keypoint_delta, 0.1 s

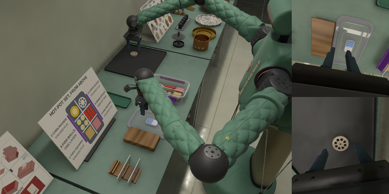R -93 982 1637, 0 100 0, -92 0 39, 72. L -11 902 903, 0 100 1, 39 0 92, 30. Base. Camera 1863, 0 67 74, 100 0 0

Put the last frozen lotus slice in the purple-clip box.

R500504500 L500500500499501501499501501 B500500500
